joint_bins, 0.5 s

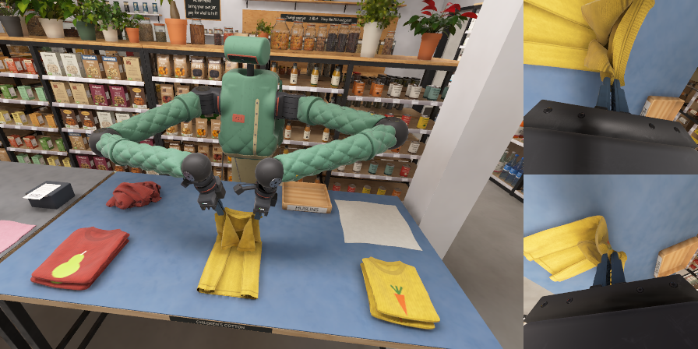R joints 80 33 -79 102 -79 87 -20, 722 -9 165, -24 26 -94, -97 0 25, 4. L joints 95 42 -100 104 109 -82 -29, 724 124 165, -24 -16 -96, -97 0 25, 4. Torso joints 646. Base. Camera 1408 174 711, -87 -6 -49, -9 99 5

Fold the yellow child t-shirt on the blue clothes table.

128 110 129 76 145 146 99 0 121 107 129 75 148 106 100 15 129 128 128 128
